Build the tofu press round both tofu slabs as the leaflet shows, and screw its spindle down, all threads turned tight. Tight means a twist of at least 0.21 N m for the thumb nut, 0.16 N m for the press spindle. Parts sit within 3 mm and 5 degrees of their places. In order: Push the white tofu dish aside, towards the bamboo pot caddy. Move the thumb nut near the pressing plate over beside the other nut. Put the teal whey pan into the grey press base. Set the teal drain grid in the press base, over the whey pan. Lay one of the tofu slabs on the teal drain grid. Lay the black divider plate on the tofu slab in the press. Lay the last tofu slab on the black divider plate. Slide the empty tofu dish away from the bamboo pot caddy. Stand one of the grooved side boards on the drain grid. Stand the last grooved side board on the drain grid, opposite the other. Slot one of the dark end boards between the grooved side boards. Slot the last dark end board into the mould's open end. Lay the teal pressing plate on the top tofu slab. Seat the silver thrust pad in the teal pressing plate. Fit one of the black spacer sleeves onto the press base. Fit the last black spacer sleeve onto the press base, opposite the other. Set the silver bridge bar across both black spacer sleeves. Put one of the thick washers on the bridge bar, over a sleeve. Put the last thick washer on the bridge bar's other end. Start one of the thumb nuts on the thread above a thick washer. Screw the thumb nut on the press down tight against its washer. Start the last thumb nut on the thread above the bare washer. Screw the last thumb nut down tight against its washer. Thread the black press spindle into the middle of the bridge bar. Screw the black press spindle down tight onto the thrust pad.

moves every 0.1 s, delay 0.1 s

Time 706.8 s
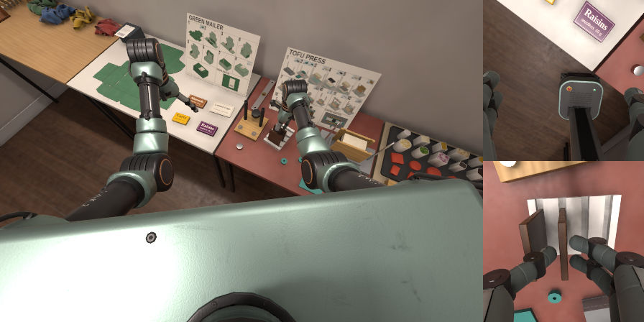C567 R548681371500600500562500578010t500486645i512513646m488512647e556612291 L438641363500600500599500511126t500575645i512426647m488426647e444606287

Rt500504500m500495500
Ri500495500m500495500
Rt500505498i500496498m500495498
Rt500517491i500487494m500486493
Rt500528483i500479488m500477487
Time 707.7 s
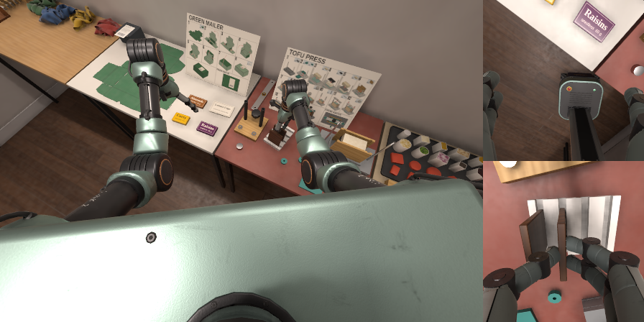C567 R548681371500600500562500579002t500490644i512508646m488508646e556612291 L438641363500600500599500511126t500575645i512426647m488426647e444606287

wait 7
R500492499
R500483499500499500500
R503471498501492501500
R507461497502482503500
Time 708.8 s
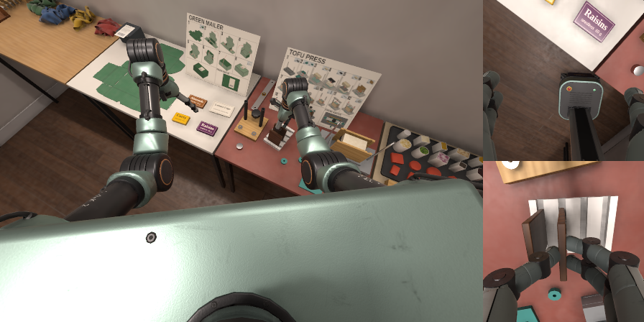C567 R548676371500600500560500580002t500490644i512508646m488508646e556613290 L438641363500600500599500511126t500575645i512426647m488426647e444606287

R521458495501472503500
R534461492499463502500
R540467488499457503500
R540472485501454505500
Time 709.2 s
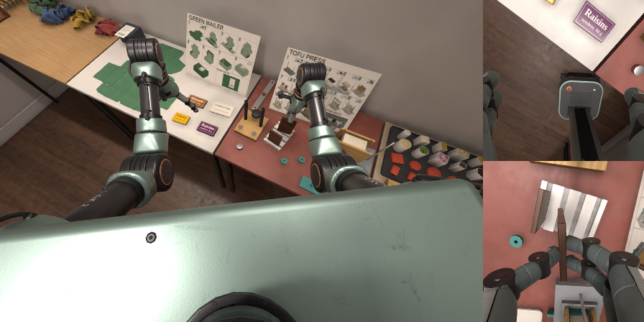C567 R558659369496600501518500598002t500490644i512508646m488508646e569613289 L438641363500600500599500511126t500575645i512426647m488426647e444606287

R535480482502453506500
R533486479503453506500
R536491475503455505500
R543493472502457503500
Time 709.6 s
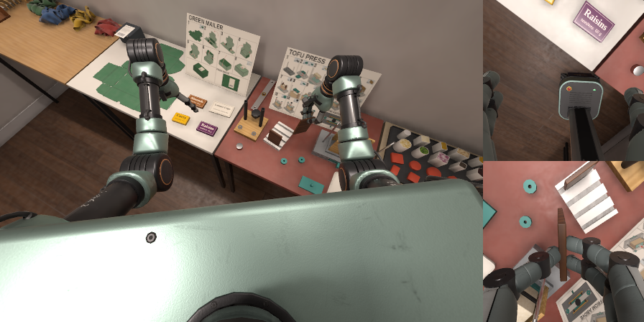C567 R573651361488599499451495587002t500490644i512508646m488508646e588612282 L438641363500600500599500511126t500575645i512426647m488426647e444606287

R547492472500460501500
R550489474499462500500
R550484482500463499500
R548480492502463498500
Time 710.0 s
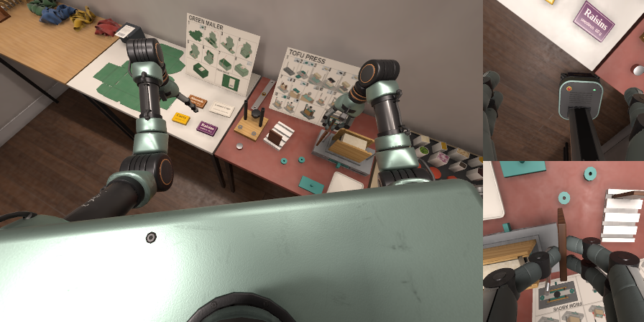C567 R594647350489599492410494544002t500490644i512508646m488508646e607604276 L438641363500600500599500511126t500575645i512426647m488426647e444606287

R544481506505460497500
R537487517508459498500
R524501516507464499500
R509513509505474500500
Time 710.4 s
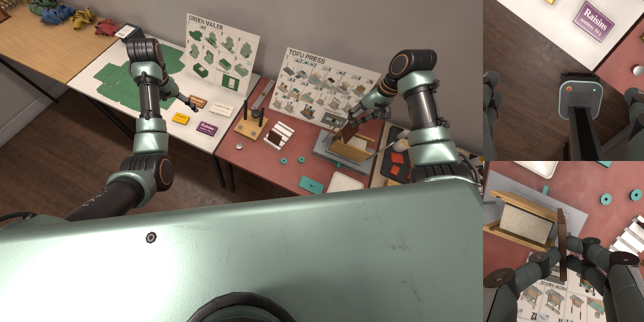C567 R613641354496600496401495487002t500490644i512508646m488508646e613597277 L438641363500600500599500511126t500575645i512426647m488426647e443605287

R502514503503483501500
R499507499501492500500
R499502498501497500500
R499500498
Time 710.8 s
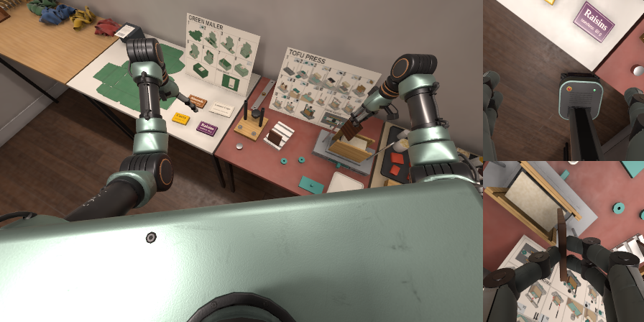C567 R614647355495600498406495465002t500490644i512508646m488508646e612598277 L438641363500600500599500511126t500575645i512426647m488426647e444606287

hold
hold
hold
hold
hold
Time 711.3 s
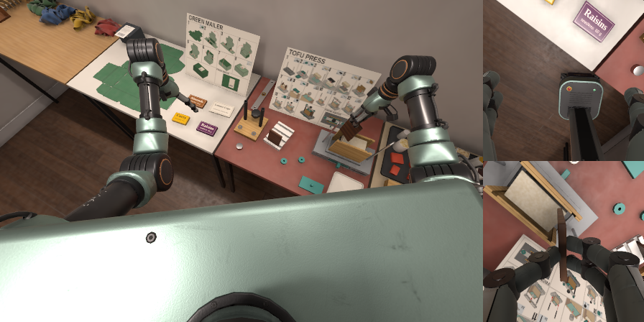C567 R614647355495600499406495465002t500490644i512508646m488508646e612598277 L438641363500600500599500511126t500575645i512426647m488426647e444605287

R497497498
Rt500529482m500474485
hold
hold
R499501500500499500500
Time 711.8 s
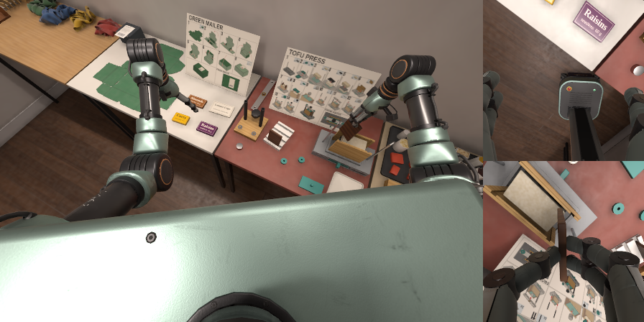C567 R614647355495600499406495465002t500490644i512508646m488508646e612599277 L438641363500600500599500511126t500575645i512426647m488426647e444605287

R499504500
R499505500500501500500
R499505500500504500500
R499503500500509500500
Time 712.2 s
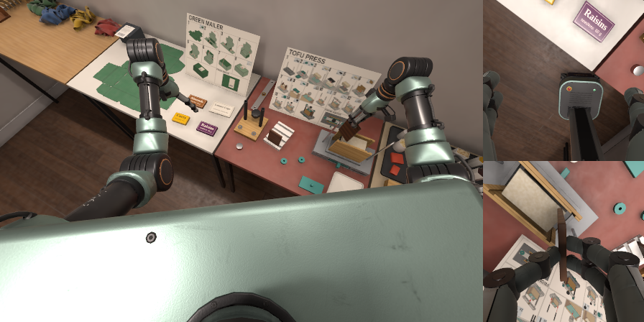C567 R614649356495600499406495467002t500490644i512508646m488508646e611599277 L438641363500600500599500511126t500575645i512426647m488426647e444605287

R499502499500514499500
R499500498500517499500
R499499498500517500500
R500498499500517500500
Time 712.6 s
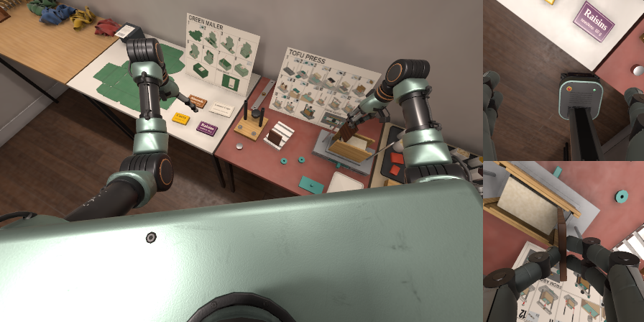C567 R614650356495600500401495489002t500490644i512508646m488508646e611600277 L438641363500600500599500511126t500575645i512426647m488426647e444606287

R500499499500517500500
R499499499500517500500
R499499498500517500500
R499498498500515500500
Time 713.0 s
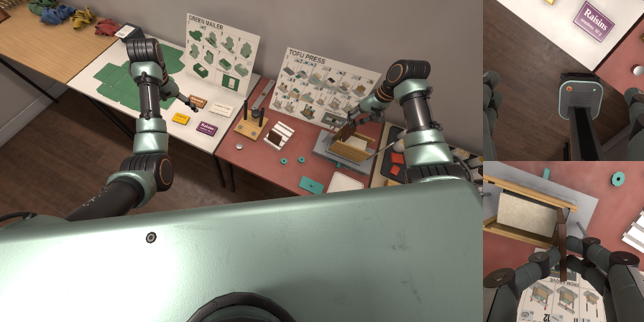C567 R614650356495600501401495515002t500490644i512508646m488508646e611600276 L438641363500600500599500511126t500575645i512426647m488426647e444606287

R499498498500513500500
R499499499500512500500
R499499499501511500500
R499499499501510500500
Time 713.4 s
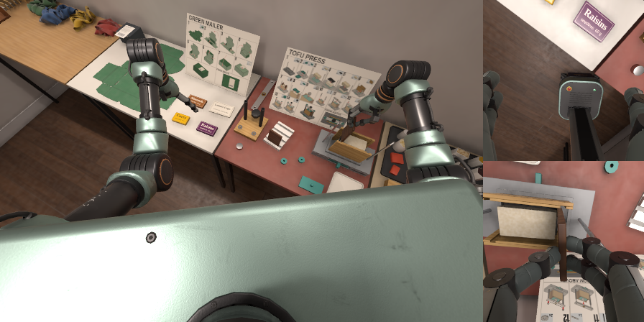C567 R614650356495600502406495534002t500490644i512508646m488508646e612600276 L438641363500600500599500511126t500575645i512426647m488426647e444605287

R499499498500510500500
R499499498500509500500
R499499498500508500500
hold
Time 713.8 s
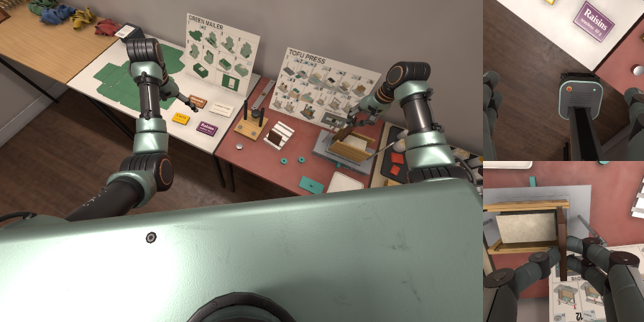C567 R614651356496600502412495546002t500490644i512508646m488508646e612600275 L438641363500600500599500511126t500575645i512426647m488426647e444605287

R499499499
R499500499500497499500
R499500498500494499500
R499500498
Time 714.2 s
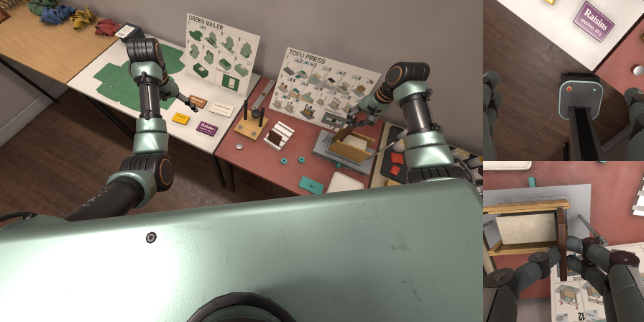C567 R614651356496600502410496543002t500490644i512508646m488508646e611600275 L438641363500600500599500511126t500575645i512426647m488426647e444605287

R499499498500498500500
R499499499
hold
hold
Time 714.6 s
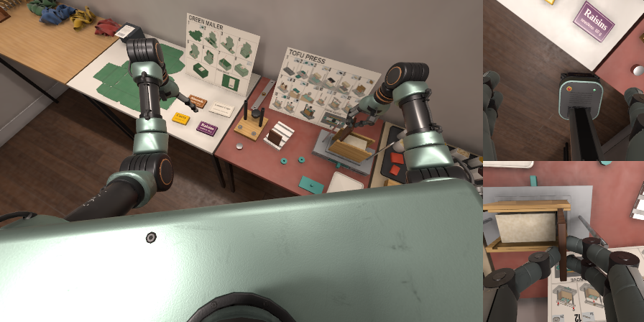C567 R614651356496600502409495542002t500490644i512508646m488508646e611600276 L438641363500600500599500511126t500575645i512426647m488426647e444605287

hold
R499504498
R499510498
R499516498
R499520499
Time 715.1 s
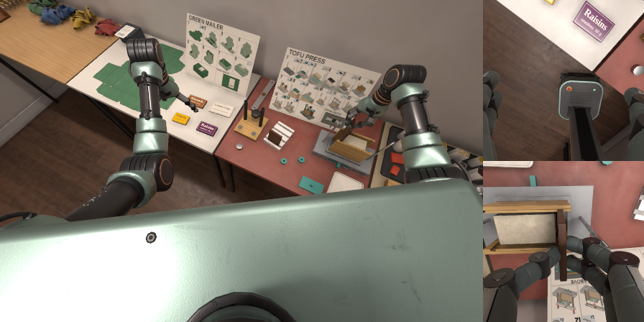C567 R614655356496600502409495542002t500490644i512508646m488508646e610602275 L438641363500600500599500511126t500575645i512426647m488426647e444605287

R499521499
R499522498500501500500
R499522498
R499521498
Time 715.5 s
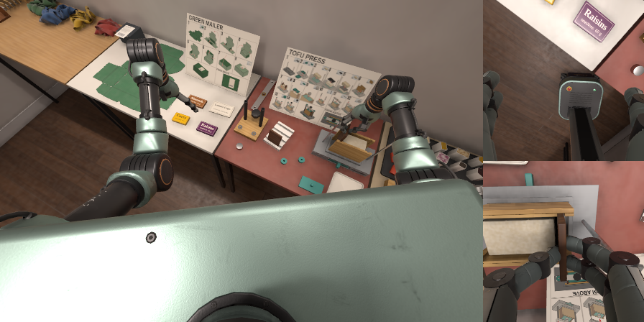C567 R614665356496600501410495543002t500490644i512508646m488508646e606604276 L438641363500600500599500511126t500575645i512426647m488426647e444605287

R499516498
R499511498
R499505498
hold
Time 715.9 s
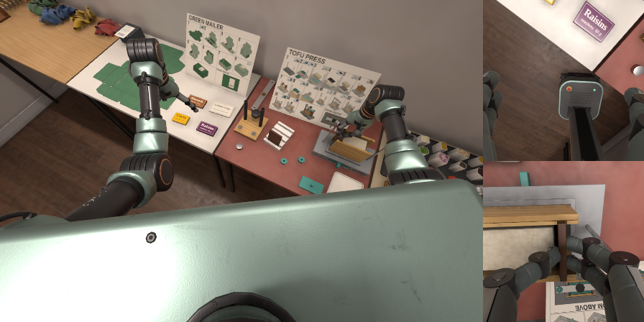C567 R614672356496600502410495543002t500490644i512508646m488508646e604606276 L438641363500600500599500511126t500575645i512426647m488426647e444605287

R499499499
hold
Rt500523488i500482491m500479489
Rt500508497i500493498m500493497
Rt500499500i500501500m500501500
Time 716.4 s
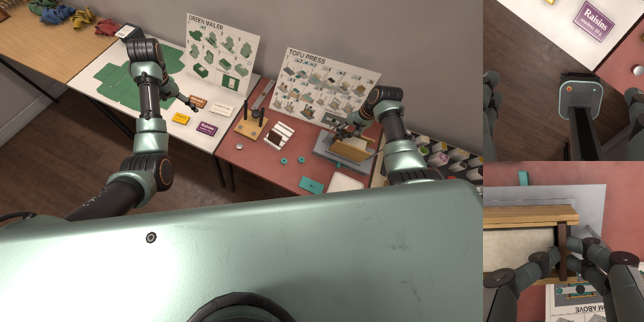C567 R614672356496600502410495543002t500489644i512509646m488508646e604606276 L438641363500600500599500511126t500575645i512426647m488426647e444605287

Rt500498500i500502500m500502500
Rt500498499i500502499
Rm500501499
hold
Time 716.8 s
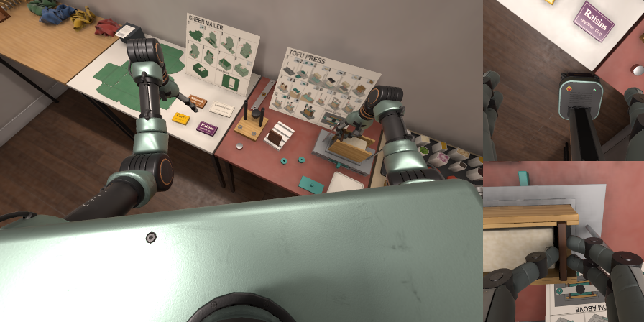C567 R614672356496600502410495543007t500487644i512511646m488510647e604606276 L438641363500600500599500511126t500575645i512426647m488426647e444605287

hold
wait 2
R500497499
R499491498
R499484498
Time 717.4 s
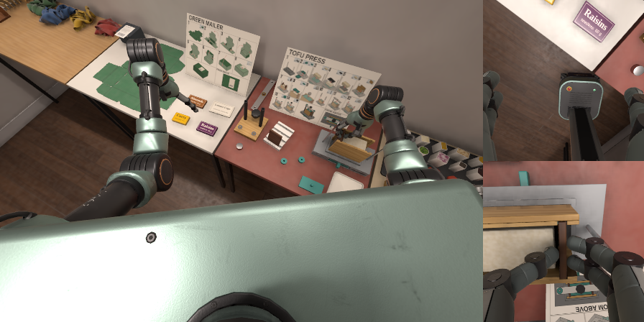C567 R614671356496600502410495543008t500487644i512512646m488511646e605606276 L438641363500600500599500511126t500575645i512426647m488426647e444605287

R499482498t500500501i500501501m500503501
R499483499
R499489499t500499502i500502501
Rt500499501
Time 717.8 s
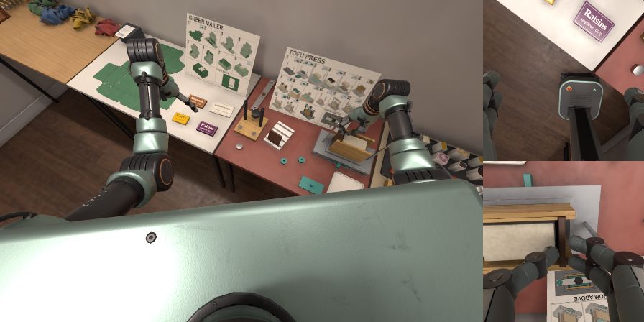C567 R614665356496600502410495543010t500486645i512513647m488513647e607604275 L438641363500600500599500511126t500575645i512426647m488426647e444606287

R499498499m500501500
hold
R499496498500501499500t500497500i500503500m500503500
R501485493498508496500
R500473489495516494500m500502500
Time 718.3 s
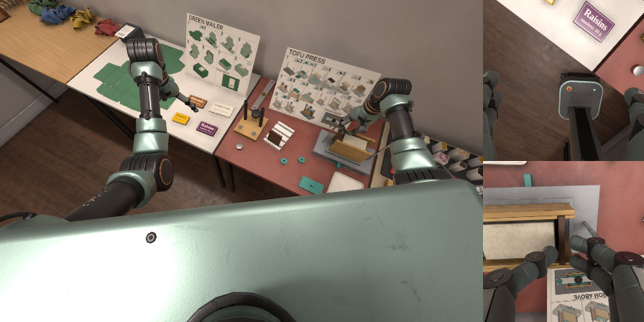C567 R614664356497600501411497545013t500484645i512514647m488515647e608604275 L438641363500600500599500511126t500575645i512426647m488426647e444605287

R487462491496524494500
R471456495498530495500
R455468501501531497500
R444485507505531500500
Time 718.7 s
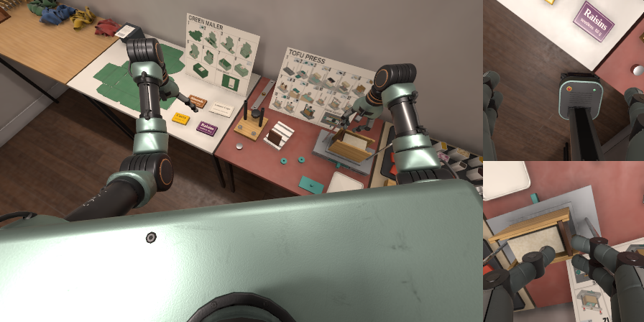C567 R606648353505600497433505574017t500483645i512516647m488516647e604605277 L438641363500600500599500511126t500575645i512426647m488426647e443606287

R440501509506529503500
R441511510505528504500
R441516510504529504500
R442519510502530503500
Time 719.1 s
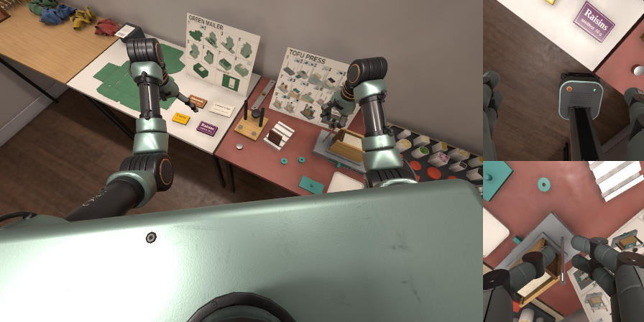C567 R581650358501600503471497596017t500483645i512516647m488516647e585615279 L438641363500600500599500511126t500575645i512426647m488426647e444605287

R442521509499531503500
R443522507497531503500
R445524507497533503500
R448526506498534502500
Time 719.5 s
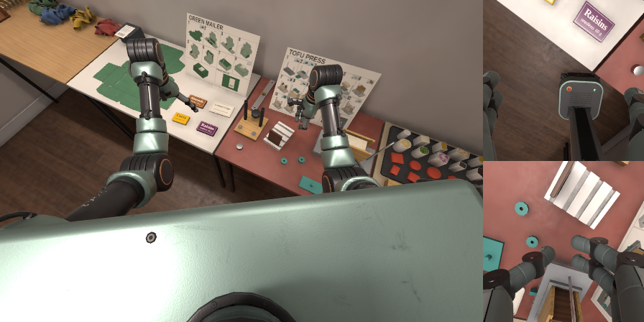C567 R556660362498600501519499598017t500483645i512516647m488516647e562617283 L438641363500600500599500511126t500575645i512426647m488426647e444606287

R463523503499530500500
R479518501499525498500
R491511499500517498500
R498505499501509498500
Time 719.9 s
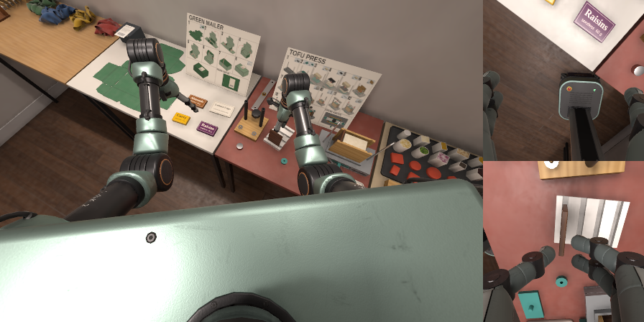C567 R542669364499600500557501582017t500483645i512516647m488516647e553616284 L438641363500600500599500511126t500575645i512426647m488426647e444606287

hold
R501500499500501500500
hold
hold
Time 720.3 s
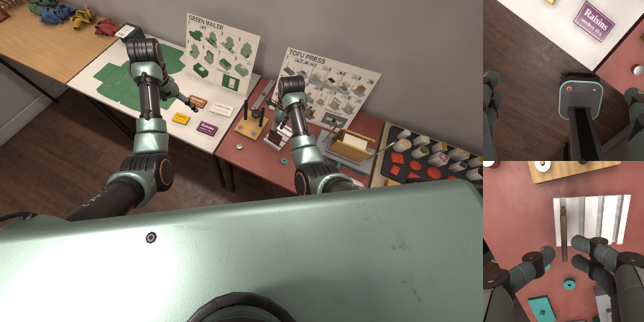C567 R542670364500600500562500579017t500483645i512516647m488516647e552616284 L438641363500600500599500511126t500575645i512426647m488426647e444606287

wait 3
R501499498
hold
R501499499
hold
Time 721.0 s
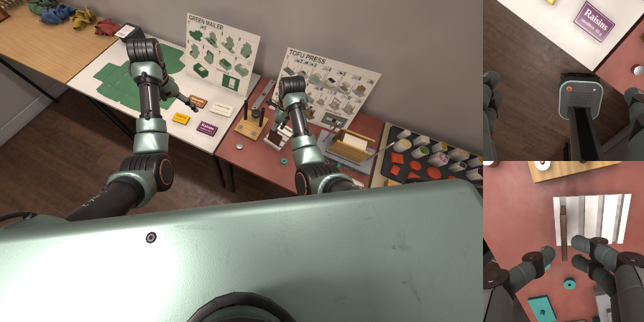C567 R542670364500600500562500579017t500483645i512516647m488516647e552616284 L438641363500600500599500511126t500575645i512426647m488426647e444606287

hold
R500505499
R500512498
R500517498
R500519499
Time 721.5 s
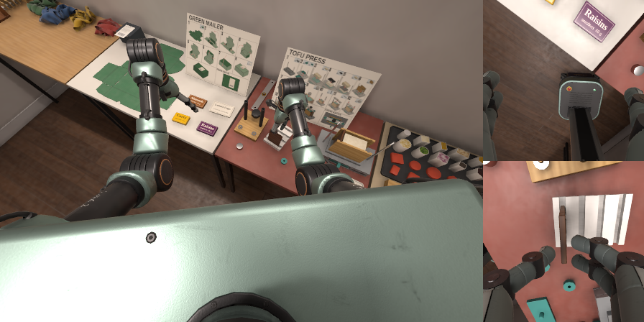C567 R542674364500600500562500579017t500483645i512516647m488516647e552616284 L438641363500600500599500511126t500575645i512426647m488426647e444606287

R500516499
R500510499
hold
R500500499
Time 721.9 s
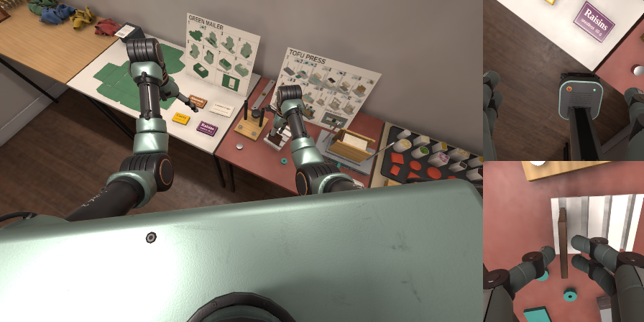C567 R542681364500600500562500579017t500483645i512516647m488516647e552616284 L438641363500600500599500511126t500575645i512426647m488426647e444606287

hold
hold
Rt500505500i500495500m500494500
hold
Rt500505500i500495500
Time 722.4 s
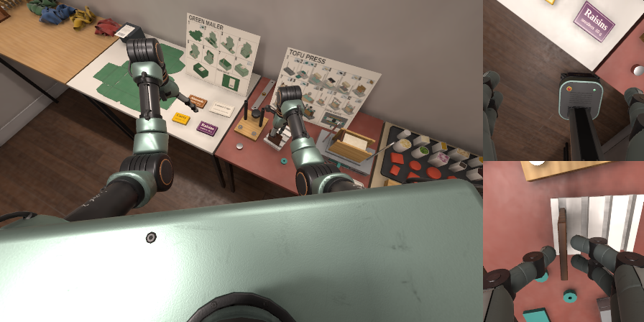C567 R542681364500600500562500579010t500486645i512513647m488513647e553616284 L438641363500600500599500511126t500575645i512426647m488426647e444606287

Rt500505500i500495500m500494500
Rt500505500i500495500m500494500
Rt500500499i500494500m500499500
Rt500512494i500491496m500490495
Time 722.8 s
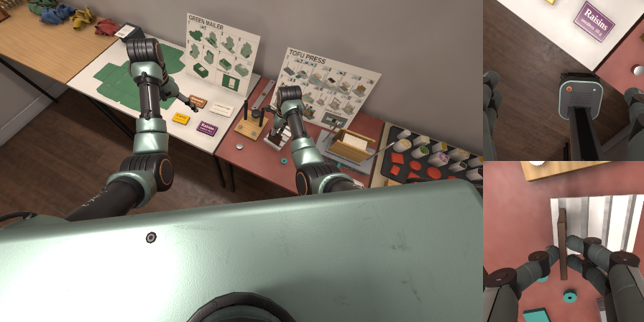C567 R542680364500600500562500579005t500488646i512510648m488510648e553616284 L438641363500600500599500511126t500575645i512426647m488426647e444606287

Rt500525486i500482491m500481490
Rt500534478i500476485m500474485
Rt500532479m500475486
Ri500475486m500474486
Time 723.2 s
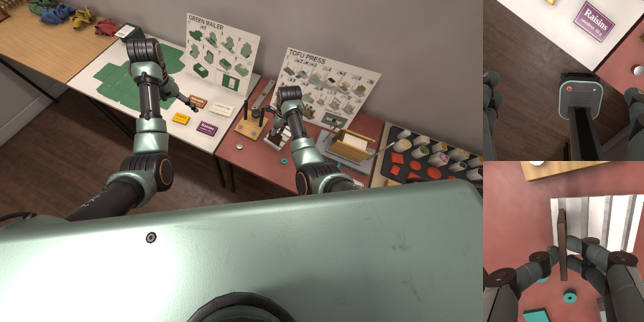C567 R542681364500600500562500579002t500490645i512508646m488508646e552616284 L438641363500600500599500511126t500575645i512426647m488426647e444606287

Rt500531480
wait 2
R500492499
R501483498
R504472498501502502500
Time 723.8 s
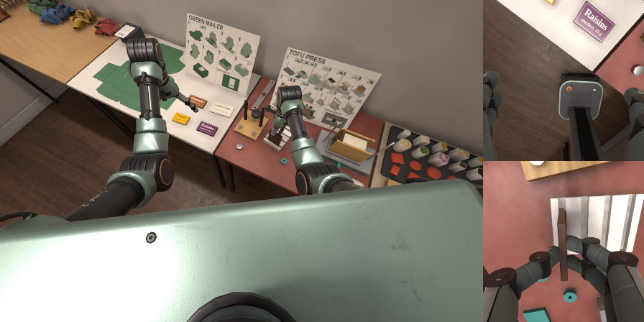C567 R542679364500600500562500579002t500490645i512509646m488508647e552617284 L438641363500600500599500511126t500575645i512426647m488426647e444606287

R511464496502504503500
R526464492502505503500
R540467488502506502500
R548472486501506500500
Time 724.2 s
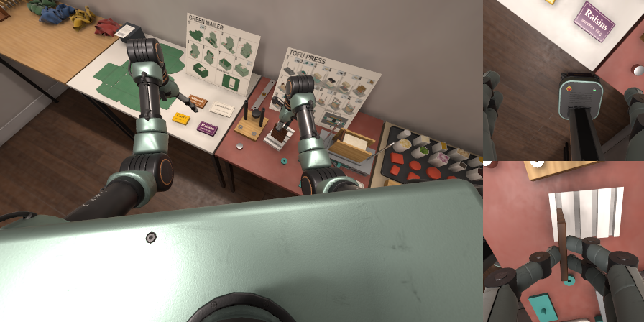C567 R551664361497600503566500575001t500490645i512509646m488508647e563619280 L438641363500600500599500511126t500575645i512426647m488426647e444606287

R551475486501505499500
R551477487501505499500
R550477487501505498500
R551478486500504497500
